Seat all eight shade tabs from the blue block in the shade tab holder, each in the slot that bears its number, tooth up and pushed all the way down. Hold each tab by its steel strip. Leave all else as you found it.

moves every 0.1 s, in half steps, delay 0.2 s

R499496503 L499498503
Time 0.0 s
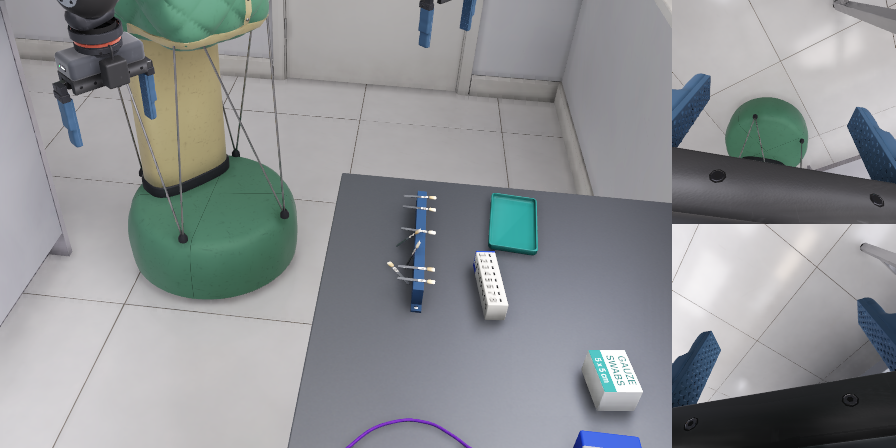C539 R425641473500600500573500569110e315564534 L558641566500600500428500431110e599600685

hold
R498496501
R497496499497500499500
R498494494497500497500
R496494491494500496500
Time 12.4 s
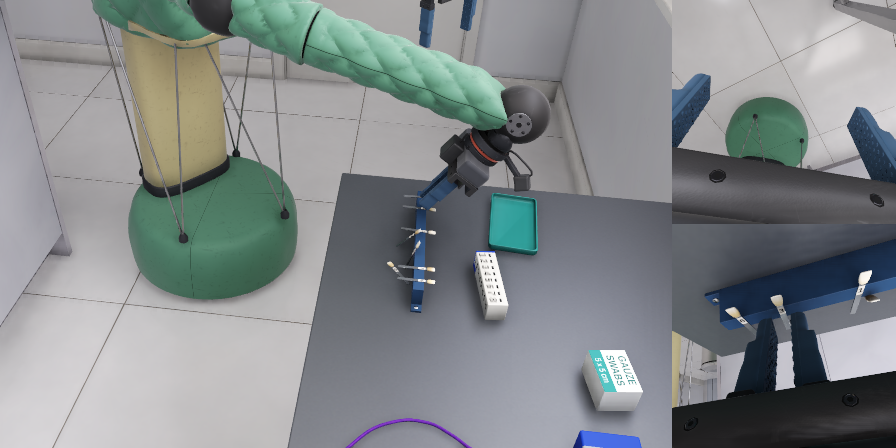C539 R545679486443582507485497401013e459608529 L558641566500600500428500431110e599599685

R494506501
R494506501
R496504502
R496504502
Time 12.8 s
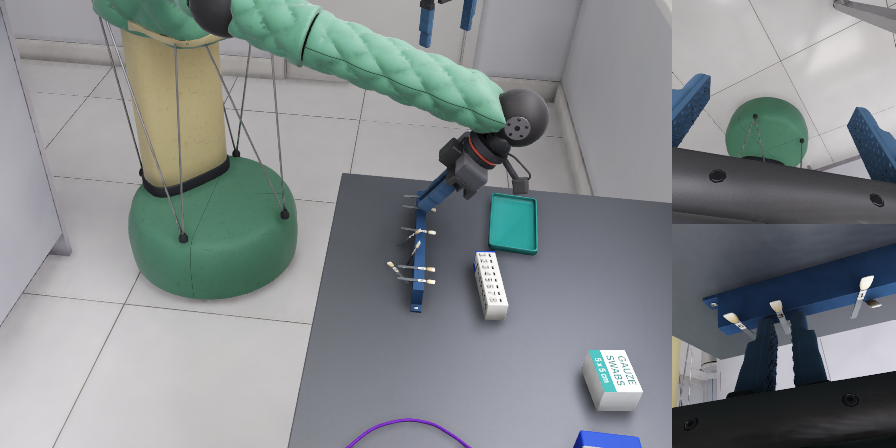C539 R544681486443582507485497401013e459609528 L558641566500600500428500431110e599599685

hold
R496500502500500500494
hold
hold
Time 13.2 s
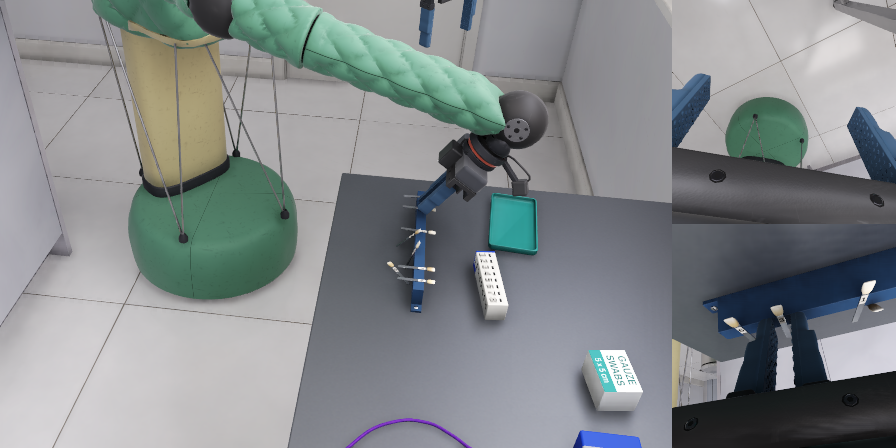C539 R544682486443582506485497401012e459609529 L558641566500600500428500431110e599599685

R496500502500500500497
hold
hold
hold
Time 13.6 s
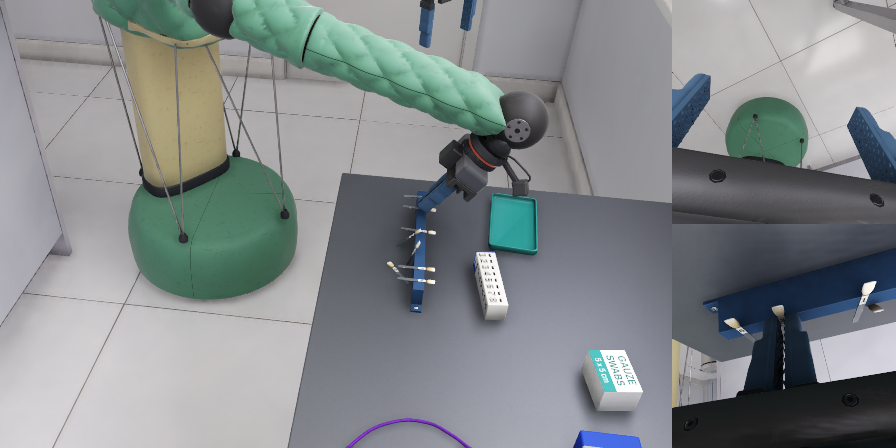C539 R544682486443582506485497401004e459610529 L558641566500600500428500431110e599599685

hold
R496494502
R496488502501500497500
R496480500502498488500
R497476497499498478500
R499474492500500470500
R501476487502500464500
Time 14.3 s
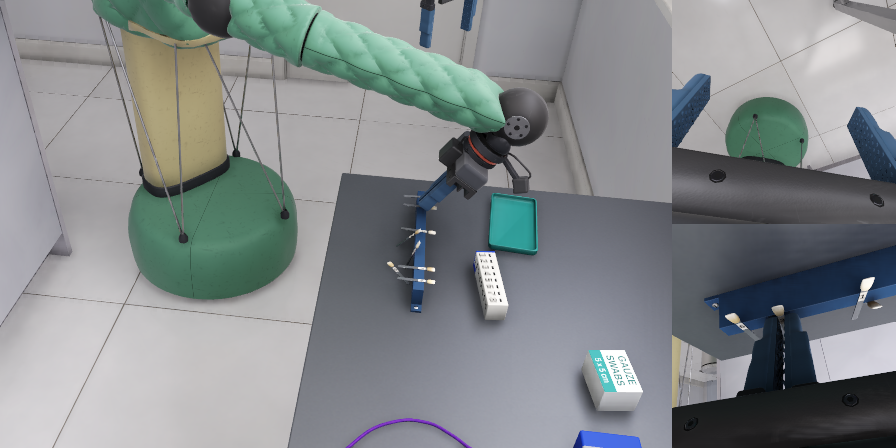C539 R544680486447585506486498401004e454606525 L558641566500600500428500431110e599599685

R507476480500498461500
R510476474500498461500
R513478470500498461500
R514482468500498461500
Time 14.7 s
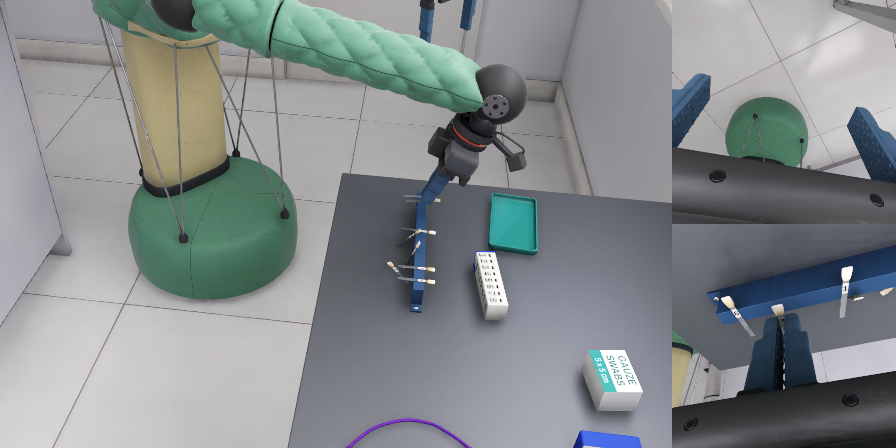C539 R546675482470595505487501401004e440602518 L558641566500600500428500431110e599599685

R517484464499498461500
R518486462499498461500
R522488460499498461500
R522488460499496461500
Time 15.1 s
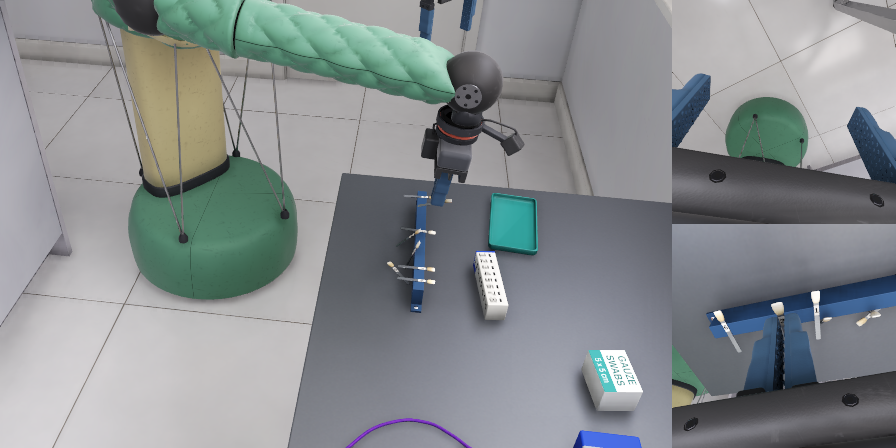C539 R550672475497600505489504401004e429604513 L558641566500600500428500431110e599599685

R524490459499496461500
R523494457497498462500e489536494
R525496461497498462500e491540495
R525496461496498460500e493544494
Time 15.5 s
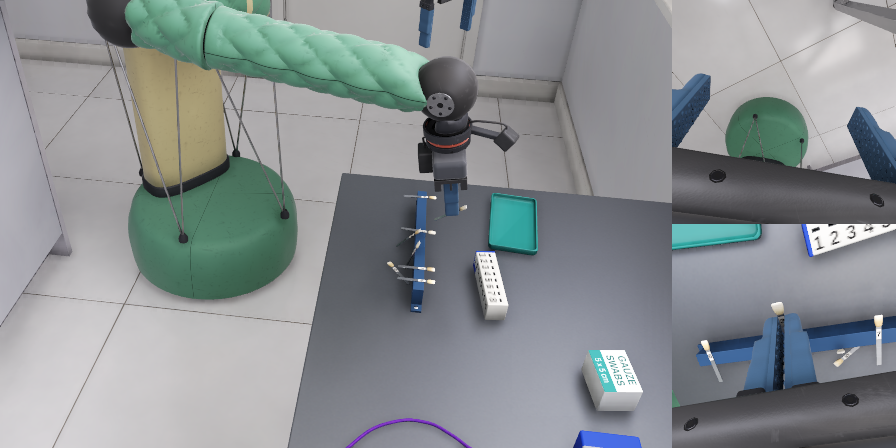C539 R554670466524597504493506400004e422608510 L558641566500600500428500431110e599599685

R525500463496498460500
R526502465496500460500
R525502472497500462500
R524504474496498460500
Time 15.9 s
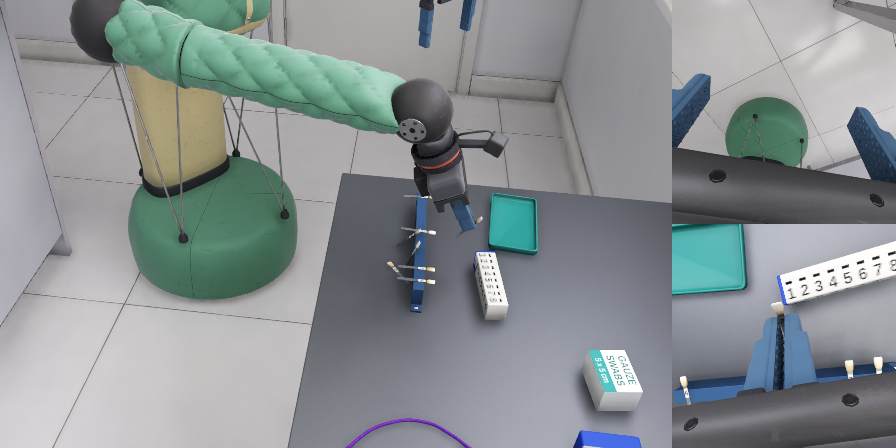C539 R560670457549587502496504400004e415615508 L558641566500600500428500431110e598599685

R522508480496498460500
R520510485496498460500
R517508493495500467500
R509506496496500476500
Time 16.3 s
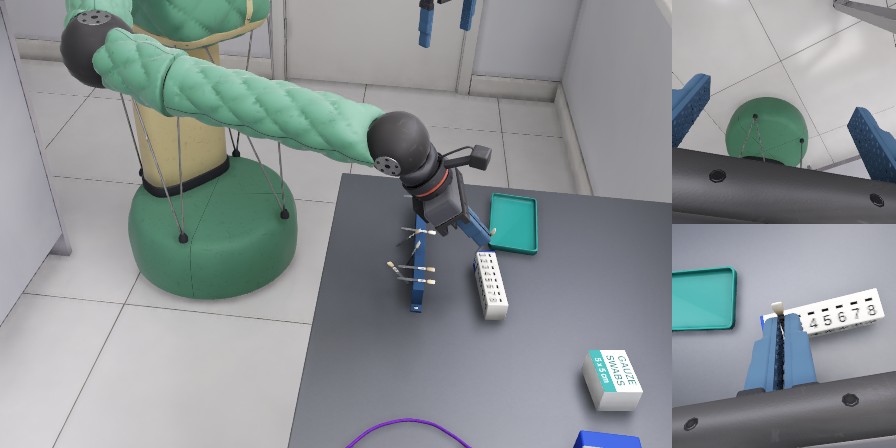C539 R565672452571570500498502400004e410627508 L558641566500600500428500431110e598599685

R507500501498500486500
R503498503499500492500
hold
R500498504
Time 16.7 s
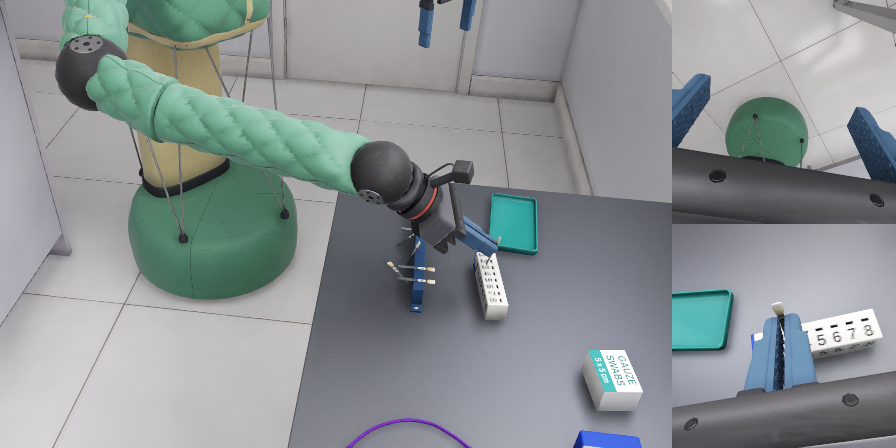C539 R567674450581558499498500400004e408633508 L558641566500600500428500431110e598599685

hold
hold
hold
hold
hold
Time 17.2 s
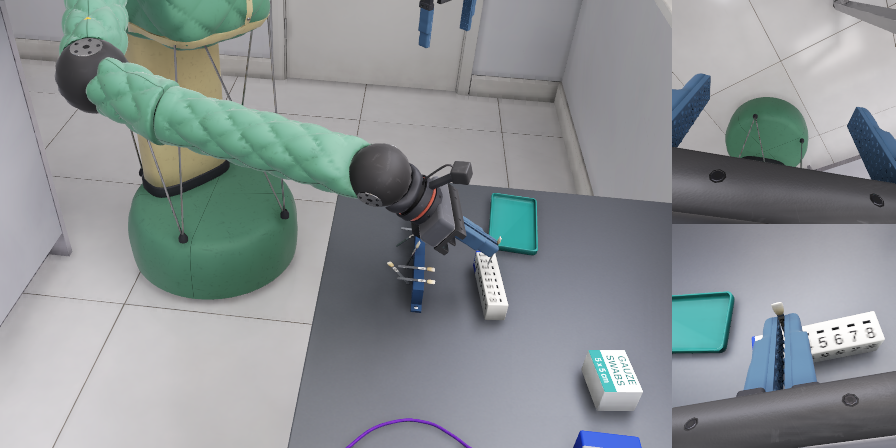C539 R567674451582558499498500400004e408634508 L558641566500600500428500431110e598599685

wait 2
R499488503
R499482503
R493482505502500510500
R489488509502500521500
R484486513502500530500
R480488519502500534500
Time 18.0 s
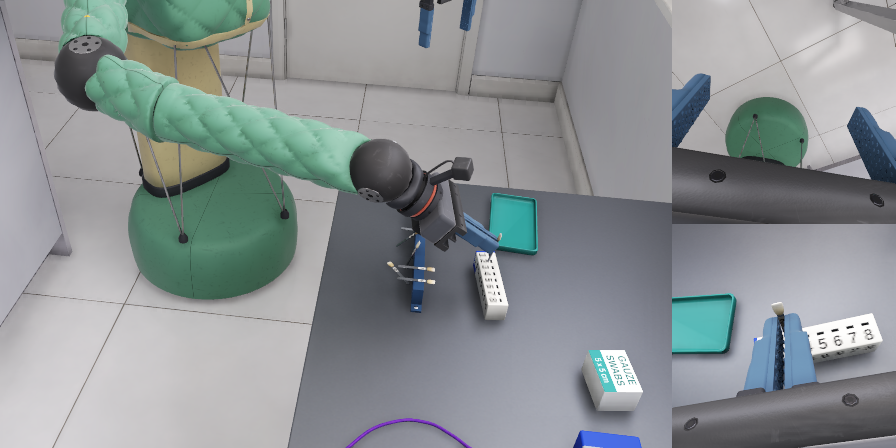C539 R566672451579561499498501400004e409629507 L558641566500600500428500431110e598599685

R476490526502502536500
R472492532503502538500
R472494536501502539500
R472496541501500539500
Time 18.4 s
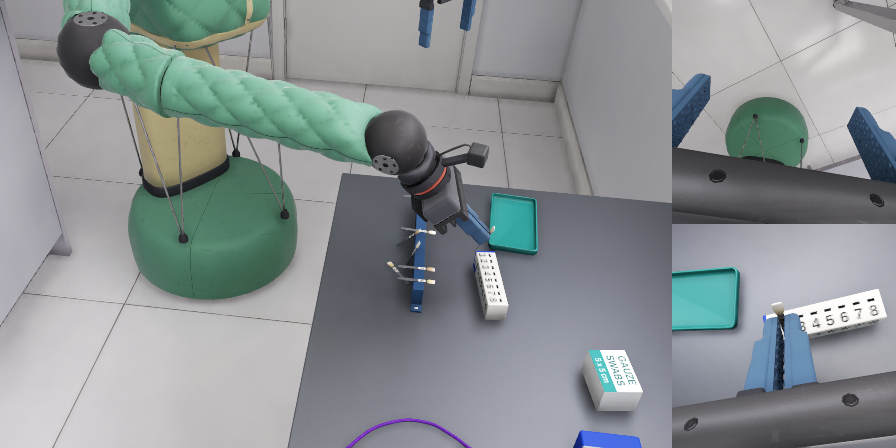C539 R562671455562578500497503400004e412619508 L558641566500600500428500431110e598599685

R471500543501500539500
R470502546503502538500
R470504548503502538500
R472504547501502539500
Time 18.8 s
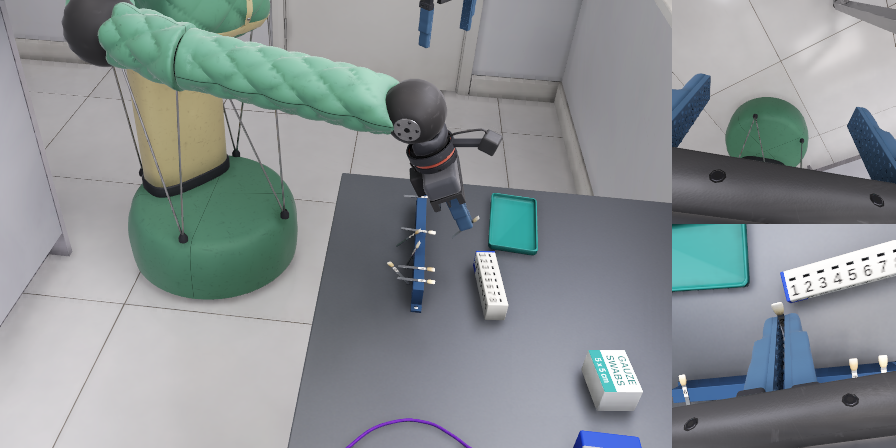C539 R556671463539592501495503400004e416610509 L558641566500600500428500431110e598599685

R472506547501502539500
R473508549501502539500
R476510545501502537500e567492523
R477510543501502539500e571494528
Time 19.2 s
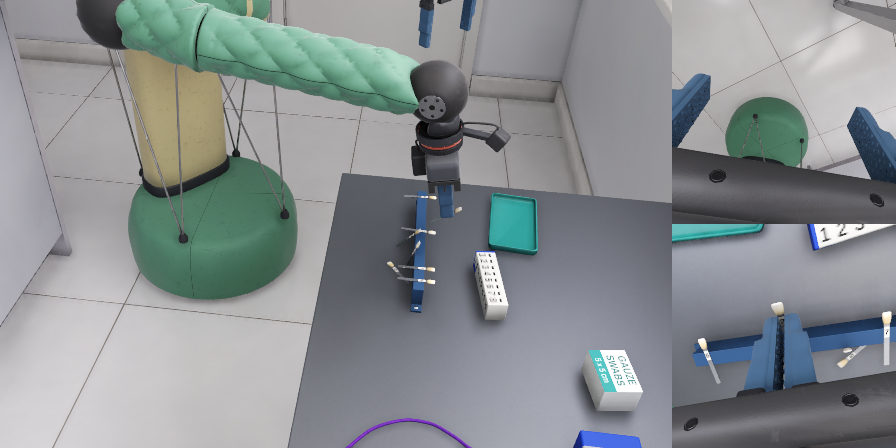C539 R550673472513599502493503400004e423605511 L558641566500600500428500431110e598599685

R480510539501502539500
R482514534501500537500
R487512525501500537500
R490512522501502537500
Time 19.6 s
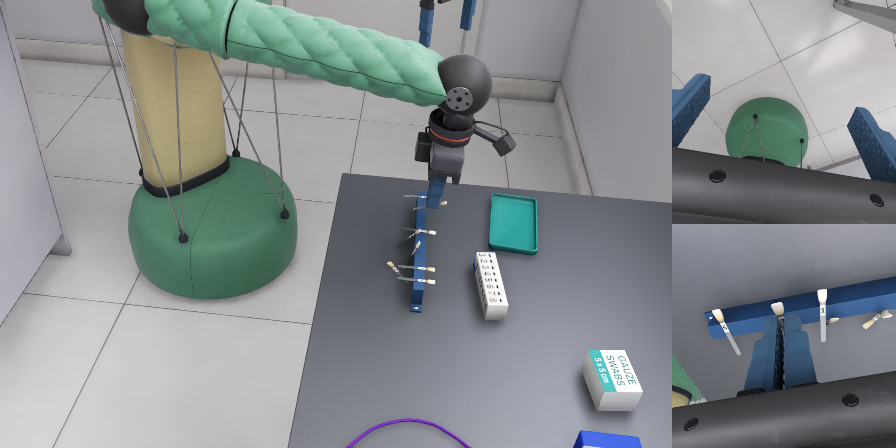C539 R546676480486599504490502400004e434602515 L558641566500600500428500431110e599599685

R492510517500502530500
R496508511500500524500
R496502506500500515500
R497500503
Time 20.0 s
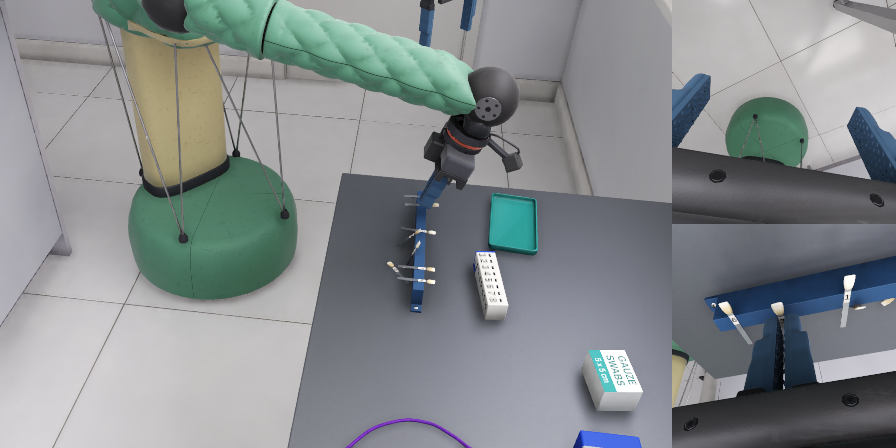C539 R544679484463593505489501401004e446604521 L558641566500600500428500431110e599599685

R496498500499500503500
hold
R498498501500500500500
hold
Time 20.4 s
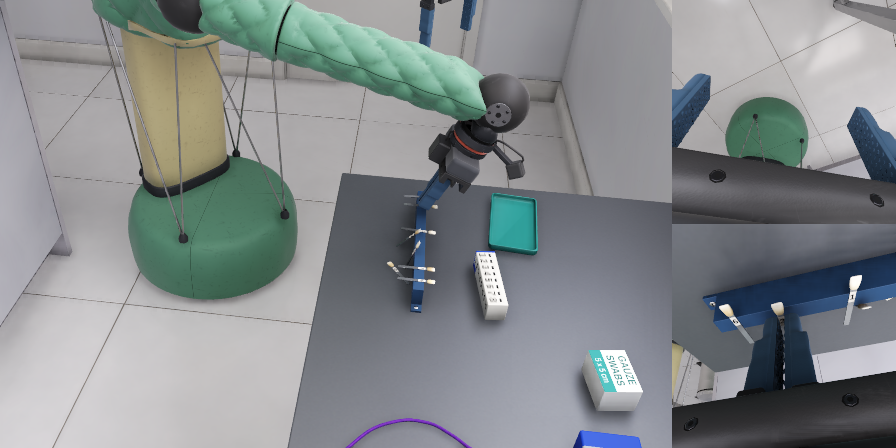C539 R544679484458591504489500401004e448605522 L558641566500600500428500431110e599599685

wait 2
R496498500
hold
R496498500
hold
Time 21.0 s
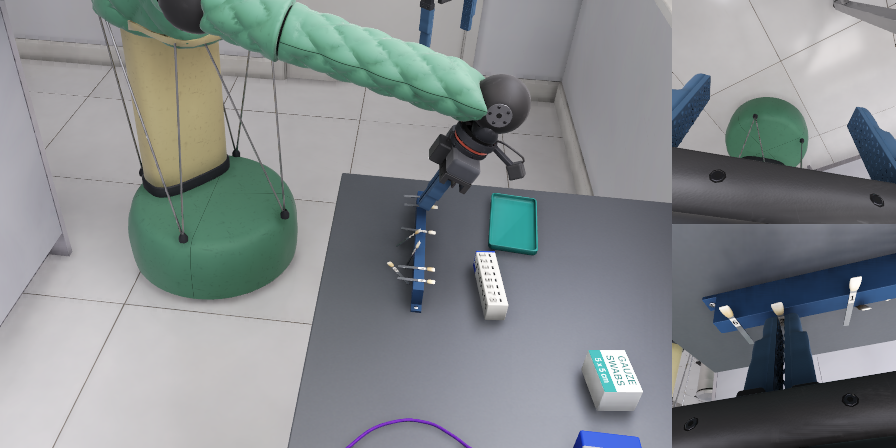C539 R544680484458591505489500401004e448605522 L558641566500600500428500431110e599599685

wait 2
R499502503
R499508503
R496510502
R496506502500500500510
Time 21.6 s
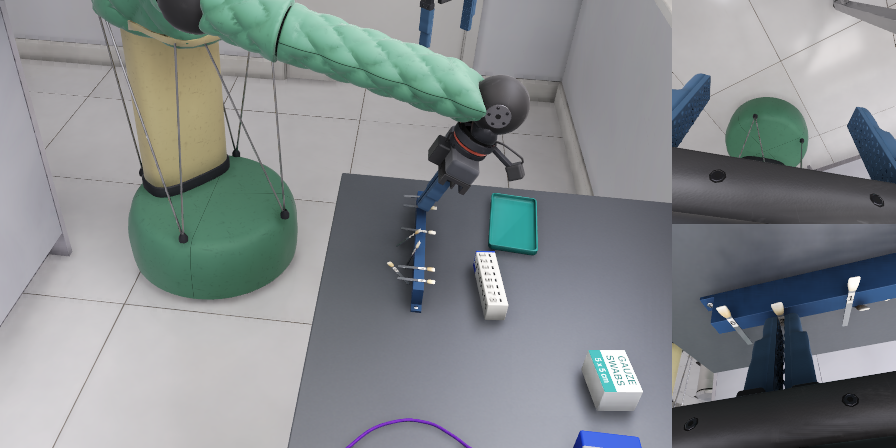C539 R544680484458591505489500401004e448605522 L558641566500600500428500431110e599599685

R496502502500500500509
hold
hold
hold
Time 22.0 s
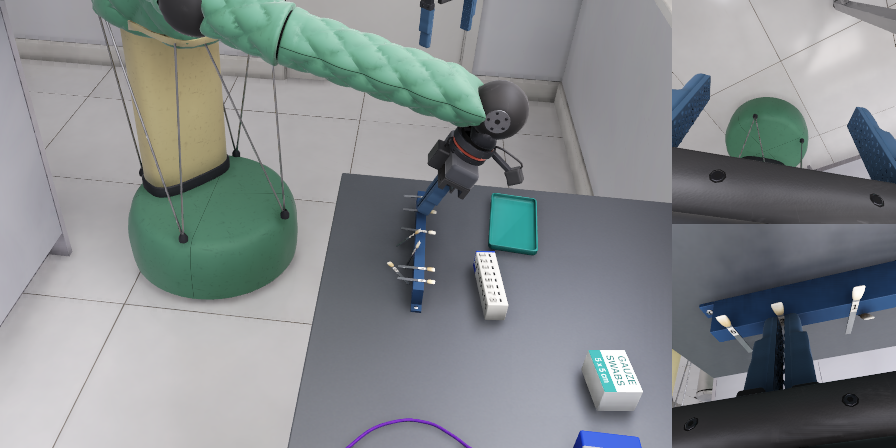C539 R544682484458591505489500401013e448606522 L558641566500600500428500431110e599599685

hold
R498490501501500508500
R498484501502500519500
R500484504501500523500
R497488503502500519500
